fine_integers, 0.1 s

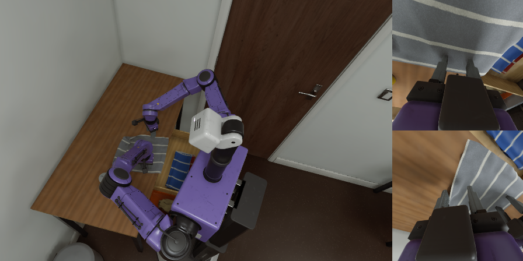R 476 -284 189, 0 0 -100, -83 56 0, 46. L 408 -100 132, 0 0 -100, -91 -41 0, 46. Base. Camera 60 375 1365, 13 -56 -82, -90 -41 14
47557,-28367,18886,14752,-27725,54,4636,40793,-10030,13246,-26356,17062,23,4633,0,0,0

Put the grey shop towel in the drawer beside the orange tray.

47707,-28117,18667,17229,-26261,52,4636,40784,-10012,13130,-26345,17075,43,4634,-10,1,0
